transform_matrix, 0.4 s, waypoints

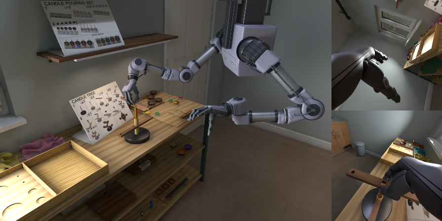R 619 -58 251, -29 26 -92, 68 74 -1, 20, tips 15 29 124, 22 64 126, 5 64 125, -12 43 56, -28 40 51. L 314 365 309, 59 53 -61, -77 13 -62, 96, tips 15 12 123, 26 -105 124, 5 -106 125, -16 -106 122, -40 -102 103. Base. Camera 568 1291 851, -9 -89 -44, -100 10 1
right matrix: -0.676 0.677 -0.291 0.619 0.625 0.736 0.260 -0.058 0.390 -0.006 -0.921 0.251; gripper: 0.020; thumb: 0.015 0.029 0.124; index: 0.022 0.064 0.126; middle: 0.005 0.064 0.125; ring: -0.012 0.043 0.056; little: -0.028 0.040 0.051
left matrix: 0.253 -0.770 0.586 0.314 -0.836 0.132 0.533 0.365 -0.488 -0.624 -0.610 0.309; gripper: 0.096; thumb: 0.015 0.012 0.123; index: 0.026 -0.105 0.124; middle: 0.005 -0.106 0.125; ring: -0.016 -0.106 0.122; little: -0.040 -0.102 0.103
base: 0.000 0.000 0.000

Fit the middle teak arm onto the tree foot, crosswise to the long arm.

right matrix: -0.652 0.700 -0.291 0.622 0.630 0.714 0.307 -0.060 0.423 0.017 -0.906 0.220; gripper: 0.006; thumb: 0.020 0.060 0.111; index: 0.020 0.045 0.119; middle: 0.005 0.050 0.119; little: -0.027 0.040 0.051
